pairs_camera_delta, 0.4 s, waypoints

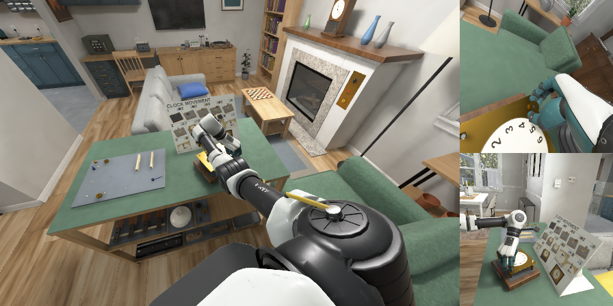R 16 7 828, 0 70 72, 98 15 -14, 18, tips 14 28 124, 24 61 126, 6 61 125, -10 43 56, -22 42 51. Base. Head -35 46. Camera 698, 0 -69 -72

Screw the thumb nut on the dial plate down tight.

position x=+0 y=+0 z=+0 rotation rx=+0.4 ry=-29.5 rz=-30.3 grip=+14 thumb thumb_x=+0 thumb_y=-6 thumb_z=+0 index index_x=+0 index_y=+8 index_z=+0 middle middle_x=+0 middle_y=+9 middle_z=+0 ring ring_x=+0 ring_y=-1 ring_z=+4 little little_x=+0 little_y=-1 little_z=+2
